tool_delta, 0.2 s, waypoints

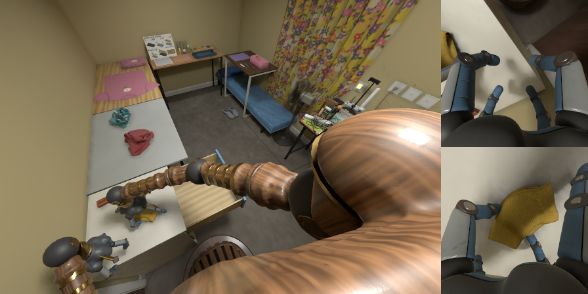R -476 956 245, 0 100 0, 0 0 -100, 87, tips 0 -50 179, 140 0 163, 0 57 179, -146 0 157. L -514 871 29, 0 100 0, 56 0 -83, 91, tips 0 55 179, 55 0 179, 0 -55 179, -55 0 179. Base. Camera 1754, 0 79 62, 100 0 0

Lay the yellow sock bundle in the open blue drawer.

R501500502500500500490t500506500i506500494m500495500r500500501 L500500500500500500501t500500500i500500500m500500500r500500500 B500500500
